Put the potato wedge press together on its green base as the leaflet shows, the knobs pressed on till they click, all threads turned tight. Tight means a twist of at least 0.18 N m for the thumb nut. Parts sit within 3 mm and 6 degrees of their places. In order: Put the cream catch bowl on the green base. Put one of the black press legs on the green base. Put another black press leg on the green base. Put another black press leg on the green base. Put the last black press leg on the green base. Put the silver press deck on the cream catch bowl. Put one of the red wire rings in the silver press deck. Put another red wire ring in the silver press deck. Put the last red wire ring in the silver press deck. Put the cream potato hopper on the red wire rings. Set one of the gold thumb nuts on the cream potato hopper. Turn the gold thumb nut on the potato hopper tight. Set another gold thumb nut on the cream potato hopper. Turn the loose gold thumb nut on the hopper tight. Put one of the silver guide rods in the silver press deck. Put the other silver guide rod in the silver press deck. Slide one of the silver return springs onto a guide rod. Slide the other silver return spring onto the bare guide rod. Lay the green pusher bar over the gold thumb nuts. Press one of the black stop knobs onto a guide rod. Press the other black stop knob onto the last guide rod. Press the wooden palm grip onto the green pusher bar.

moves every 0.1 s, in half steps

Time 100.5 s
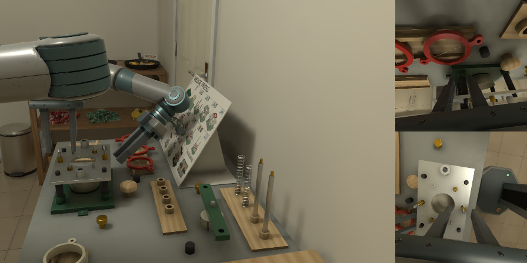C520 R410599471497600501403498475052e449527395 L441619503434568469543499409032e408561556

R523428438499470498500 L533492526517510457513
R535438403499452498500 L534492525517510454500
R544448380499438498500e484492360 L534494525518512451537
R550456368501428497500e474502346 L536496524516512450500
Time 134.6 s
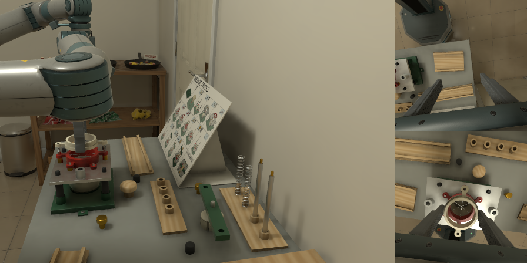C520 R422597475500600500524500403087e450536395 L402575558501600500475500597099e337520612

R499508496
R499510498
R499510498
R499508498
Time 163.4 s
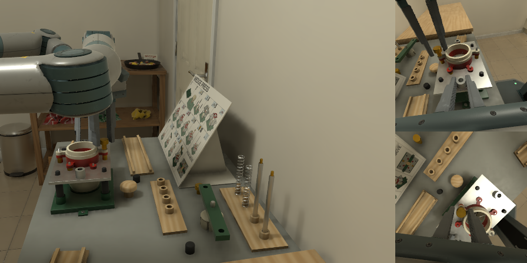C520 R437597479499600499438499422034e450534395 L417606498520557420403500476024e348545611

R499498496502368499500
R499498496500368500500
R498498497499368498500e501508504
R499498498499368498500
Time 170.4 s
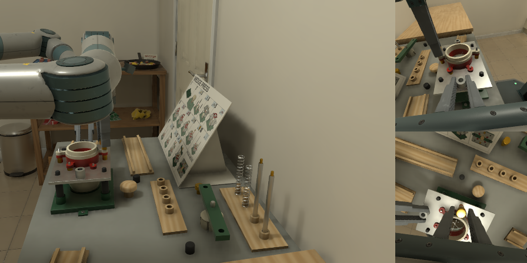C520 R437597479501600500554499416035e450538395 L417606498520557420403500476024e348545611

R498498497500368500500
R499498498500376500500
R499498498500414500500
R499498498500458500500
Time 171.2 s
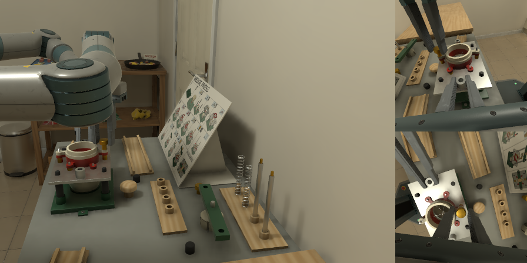C520 R437597479500600500598500479035e450538395 L417606498520557420403500476024e348545611

R498500497502500499489
hold
R498500497500506500494
R498500497500544500500
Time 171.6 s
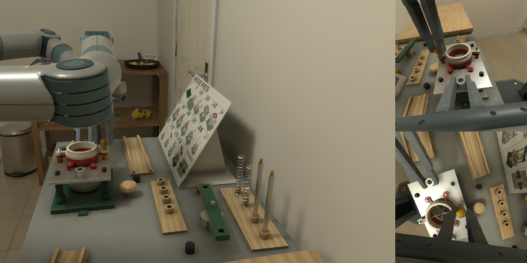C520 R437597479501600501598499479025e450538395 L417606498520557420403500476024e348545611

R498500497500586500500
R498500497500614500500
R498500497501622502500
R498500497501624502500e499492503
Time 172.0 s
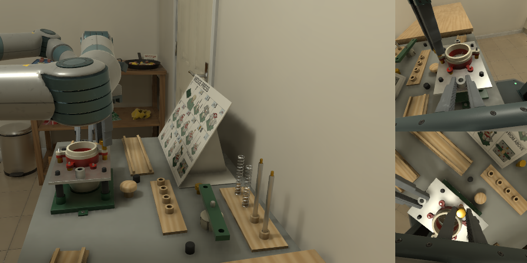C520 R437597479501600500575499433025e450538395 L417606498520557420403500476024e348545611

R498500497501626502500
R498500497501626502500
R498500497501626502500
R498500497501626502500
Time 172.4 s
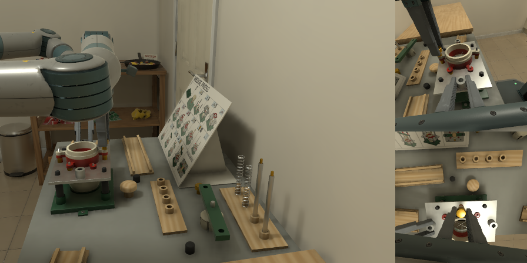C520 R437597479501600500506500400025e450536395 L417606498520557420403500476024e348545611

R498500497501626502500e499488498
R498500497500626500500
R498500497500626500500
R498500497500626500500
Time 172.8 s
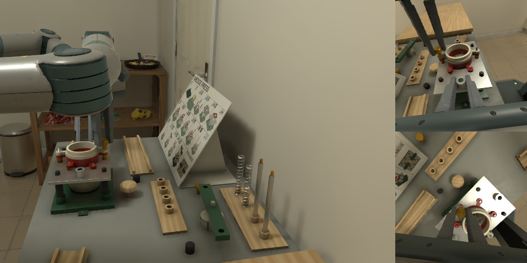C520 R437597479500600499433500425025e449534395 L417606498520557420403500476024e348545611

R498500497500626500500
R498500497500626500500
R498500497500626500500
R498500497500626500500
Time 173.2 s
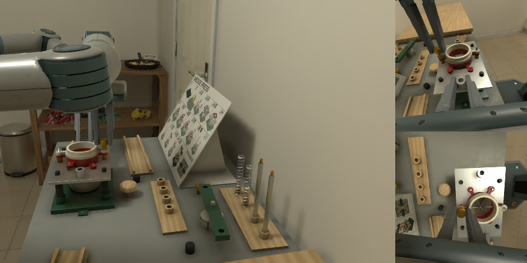C520 R437597479500600499400500494025e449532395 L417606498520557420403500476024e348545611

R498500497500626500500
R498500497500626500500e499488498
R498500497500618500510
R498500497500584500500
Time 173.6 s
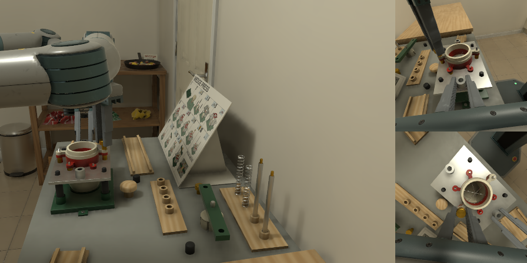C520 R437597479500600499425500567025e449530395 L417606498520557420403500476024e348545611

R499498498500536500500
R499496498502470499500
R499498498502418499500
R499500498500386500500
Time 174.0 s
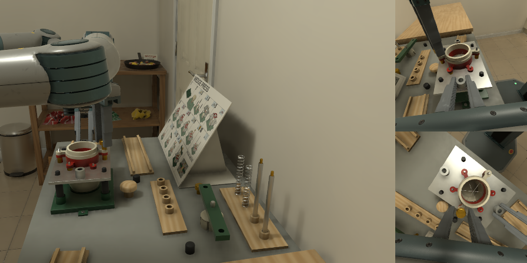C520 R437597479500600500428500570035e449530394 L417606498520557420403500476024e348545611

R499498498500376500500
R499498498500374500500
R498498497500374500500e501510502
R498498497500374500500
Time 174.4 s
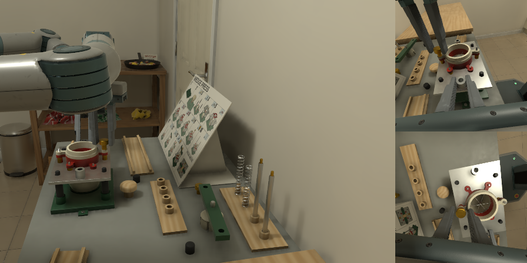C520 R437597479500600499400500509035e449533395 L417606498520557420403500476024e348545611

R499498498500380500500
R499498498500416500500
hold
hold
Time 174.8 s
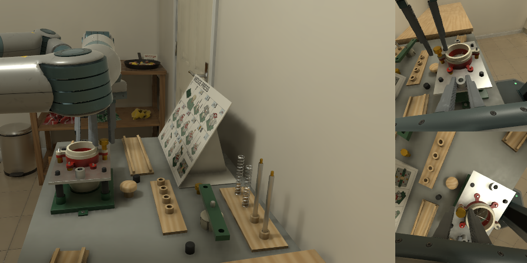C520 R437597479500600499416499446035e450534395 L417606498520557420403500476024e348545611

hold
hold
R501500497502500499493
R501500497502500499489
hold
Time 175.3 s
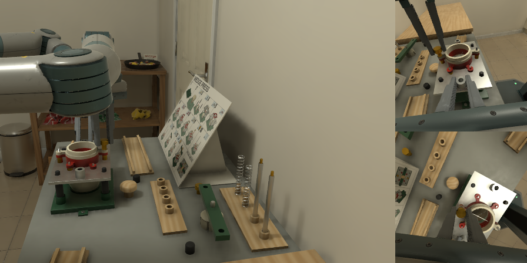C520 R437597479500600500416500446025e450534395 L417606498520557420403500476024e348545611

R499500498500500500490
R499500498500500500490
R499502498500504500490
R499502498500528500500
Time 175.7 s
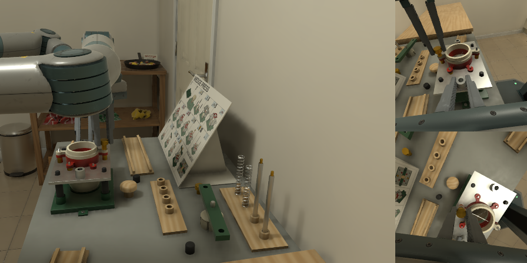C520 R437597479500600500416500446024e450534395 L417606498520557420403500476024e348545611

R499502498500556500500
R499502498500574500500
R499502498500580500500
R499502498500576500500e499490498
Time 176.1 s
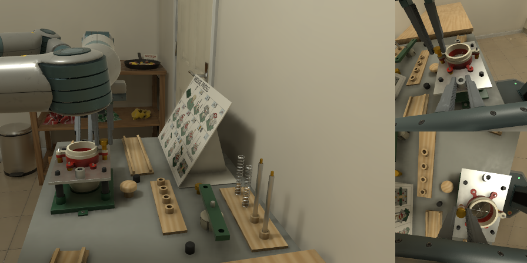C520 R437597479500600500402500482024e449534395 L417606498520557420403500476024e348545611

R499502498502572499500
R499502498502568499500
R501502497500566500500
R501502497500564500500
